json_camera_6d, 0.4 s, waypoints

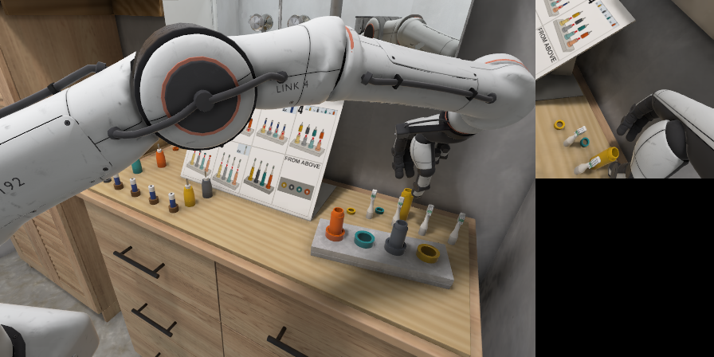R 326 3 685, 13 79 60, -1 -60 80, 48, tips 21 32 177, 34 101 178, 8 102 178, -14 57 94, -31 55 84. Camera 455, 2 -87 -49
{"arm": {"position": [0.326, 0.003, 0.685], "rotation": [-0.992, 0.108, 0.066, -0.013, -0.605, 0.796], "gripper": 0.048, "thumb": [0.021, 0.032, 0.177], "index": [0.034, 0.101, 0.178], "middle": [0.008, 0.102, 0.178], "ring": [-0.014, 0.057, 0.094], "little": [-0.031, 0.055, 0.084]}}

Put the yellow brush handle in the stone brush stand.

{"arm": {"position": [0.327, 0.030, 0.701], "rotation": [-0.992, 0.108, 0.068, -0.013, -0.611, 0.792], "gripper": 0.031, "thumb": [0.021, 0.040, 0.177], "index": [0.034, 0.089, 0.178], "middle": [0.009, 0.092, 0.178], "ring": [-0.014, 0.057, 0.094], "little": [-0.030, 0.055, 0.084]}}
